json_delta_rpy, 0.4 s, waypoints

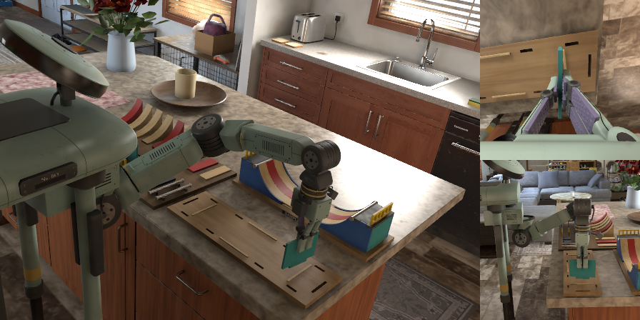R 481 -492 105, 0 1 -100, -24 -97 -1, 5. Base. Camera -447 -928 837, 73 51 -46, 62 -78 10

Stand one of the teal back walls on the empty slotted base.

{"arm": {"position": {"x": -9.4, "y": -71.9, "z": -9.0}, "rotation": {"roll": -0.5, "pitch": -0.4, "yaw": 8.1}, "grip": 0.00}, "base": {"forward": 0.0, "left": 0.1, "turn_left": 0.0}}
